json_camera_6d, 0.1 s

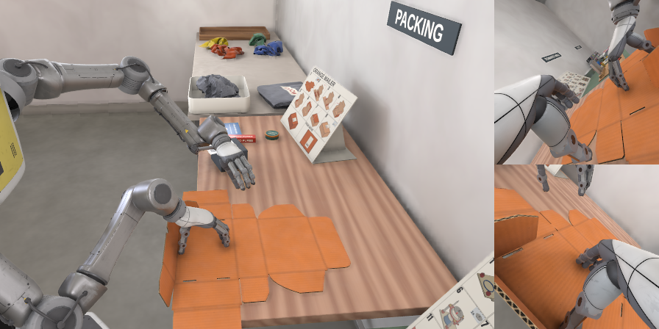R -127 222 1080, 2 86 51, 94 -19 28, 104, tips 9 -10 133, 25 112 135, 6 113 135, -11 113 131. L -23 66 1209, 38 93 5, -31 7 95, 81, tips 11 -2 134, 25 -100 136, 7 -99 135, -11 -100 132. Base. Camera 756, 1 -86 -51
{"right": {"position": [-0.127, 0.222, 1.080], "rotation": [-0.336, -0.475, 0.814, 0.942, -0.189, 0.278], "gripper": 0.104, "thumb": [0.009, -0.010, 0.133], "index": [0.025, 0.112, 0.135], "middle": [0.006, 0.113, 0.135], "ring": [-0.011, 0.113, 0.131]}, "left": {"position": [-0.023, 0.066, 1.209], "rotation": [-0.875, 0.373, -0.310, -0.305, 0.073, 0.950], "gripper": 0.081, "thumb": [0.011, -0.002, 0.134], "index": [0.025, -0.100, 0.136], "middle": [0.007, -0.099, 0.135], "ring": [-0.011, -0.100, 0.132]}, "base": [0.000, 0.000, 0.000]}

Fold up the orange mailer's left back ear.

{"right": {"position": [-0.127, 0.227, 1.083], "rotation": [-0.339, -0.476, 0.812, 0.941, -0.180, 0.287], "gripper": 0.104, "thumb": [0.009, -0.009, 0.133], "index": [0.025, 0.112, 0.135], "middle": [0.007, 0.114, 0.135], "ring": [-0.011, 0.113, 0.131]}, "left": {"position": [-0.022, 0.067, 1.210], "rotation": [-0.875, 0.372, -0.310, -0.306, 0.072, 0.949], "gripper": 0.081, "thumb": [0.011, -0.002, 0.134], "index": [0.025, -0.100, 0.136], "middle": [0.007, -0.099, 0.135], "ring": [-0.011, -0.100, 0.132]}, "base": [0.000, 0.000, 0.000]}
